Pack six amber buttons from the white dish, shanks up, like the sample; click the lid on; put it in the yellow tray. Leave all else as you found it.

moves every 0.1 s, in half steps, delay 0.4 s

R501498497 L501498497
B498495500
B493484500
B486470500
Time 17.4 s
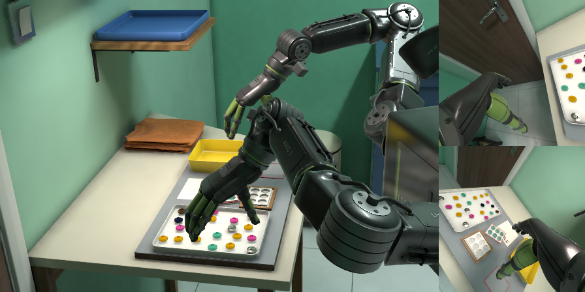C524 R514643586500600500402501479096t515488623i521606624m504606625r487607622l472604602e607591622 L494645488499600501598501521096t515512623i521394624m504394625r487393622l472396602e540608420

L503498510 B481459500
B479454500
B480456500
B483464500
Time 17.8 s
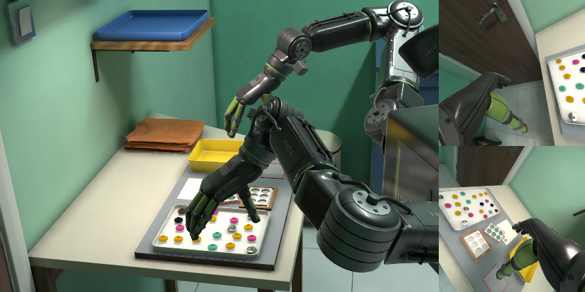C524 R515642588501600501402501479096t515488623i521606624m504606625r487607622l472604602e607591625 L494645490499600501598500521096t515512623i521394624m504394625r487393622l472396602e540608423

B490477500
hold
hold
hold
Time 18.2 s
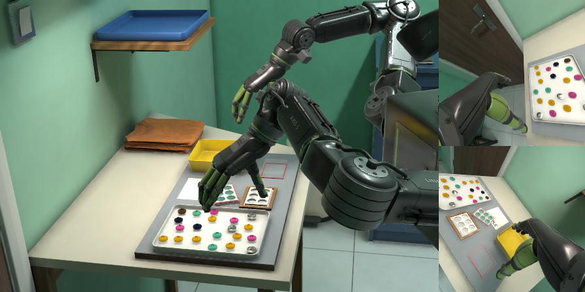C524 R520643610500600500402500479096t515488623i521606624m504606625r487607622l472604602e612591645 L499645512499600500598501521096t515512623i521394624m504394625r487393622l472396602e545608443

hold
hold
hold
hold
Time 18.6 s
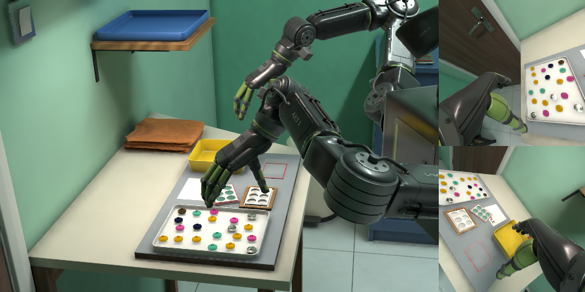C524 R521643614500600501402501479096t515488623i521606624m504606625r487607622l472604602e613591651 L500645516499600501598501521096t515512623i521394624m504394625r487393622l472396602e547609449

hold
hold
hold
hold
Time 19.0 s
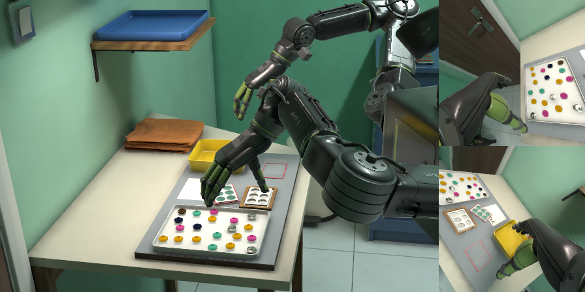C524 R521643616500600500402500479096t515488623i521606624m504606625r487607622l472604602e613591651 L500645518499600500598501521096t515512623i521394624m504394625r487393622l472396602e546608450

Ri499500500m500490500r500497501
Ri497500500m500466493r500476499l501488505
Ri495500500m501446471r501442481l505457504
Ri495500500m502453457r502442455l507438480
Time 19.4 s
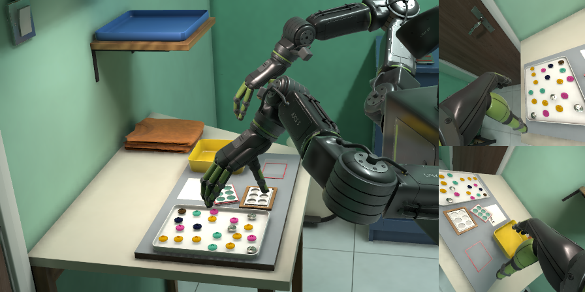C524 R521643615500600500402501479096t515488623i521606624m504606625r487607622l472604602e613591651 L500645517499600500598501521096t515512623i521394624m504394625r487393622l472396602e546608449

Rm501475463r503465451l505452456
Rm501493481l502481459
Rm501498493l500499478
Rm500500495r500500494l501501493
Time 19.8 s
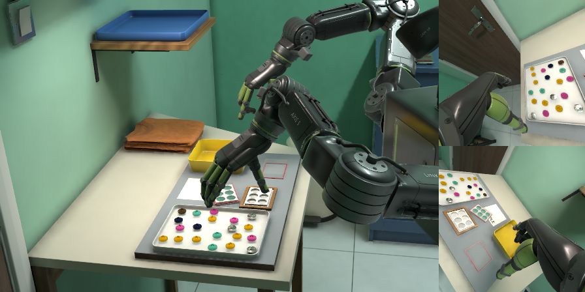C524 R521643615500600500402501479078t515488623i517605624m505558606r488560611l475572608e613591651 L500645517499600500598501521096t515512623i521394624m504394625r487393622l472396602e546608449

Rr500501496l501501496
Rm500500498l501500498 Li499500500m500505500r500501500
Rl500500499 Li497500500m500529496r500518501l500505503
Li496500500m501553477r501548490l503533506
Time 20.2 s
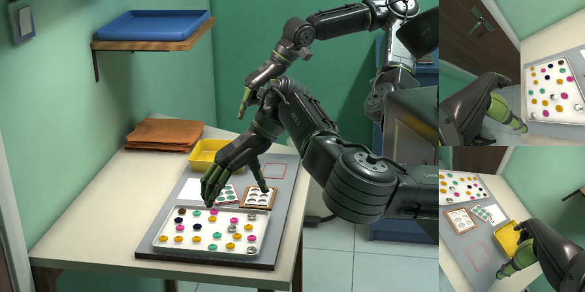C524 R521643615500600500402501479072t515488623i515605624m506544578r490539570l478538563e613591651 L500645517499600500598501521096t515512623i521394624m504394625r487393622l472396602e546608449

Li496500500m502551460r502561461l507560489
Li497500500m502529457r502542450l507556459
Lm501509473l502527455
Lm500501490r501502482l501504474
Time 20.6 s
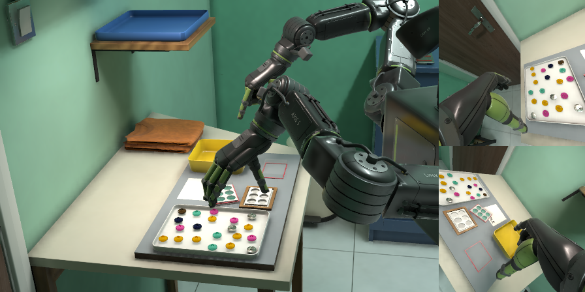C524 R521643615500600500402501479072t515488623i515605624m506544574r490540566l479539560e613591651 L500645517499600500598501521092t515512623i519394624m504415623r488406623l472400605e546608449

Lm500501497
Lr500500495l501500498
Lt500491501i500509501l500499496
L499504498t500488501i500512501
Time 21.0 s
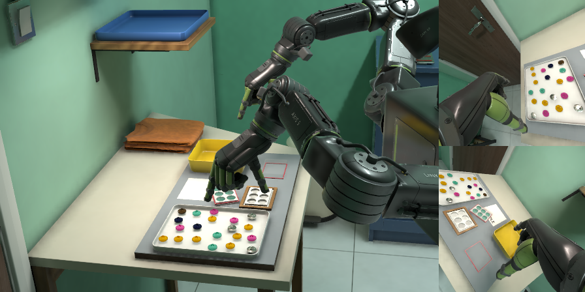C524 R521643615500600500402501479072t515488623i515605624m506543574r490540566l479539560e613591651 L500645517499600500598501521072t515512623i516395624m506456578r490460574l479463570e546608449

L499508498500498500500t500487500i500511500
L497512499t500490496i500506497
L496516502500498500500t500489490i500508488
L496520502501498502500t500488484i500511483
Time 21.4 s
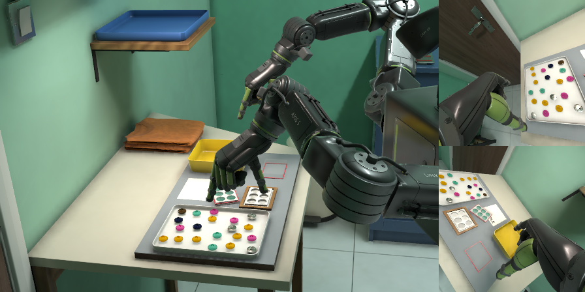C524 R521643615500600500402501479072t515488623i515605624m506543574r490540566l479539560e613591651 L500645517499600500598501521062t515507624i515403626m506457575r490460566l479461561e546608449

L496522500499496503500t501490487i501510486
L496526500t501488492i501510493
L495530503500496500500t500497499i500499500
L494530501500494500500t500494498i501505498m500500498r500500499l501500499
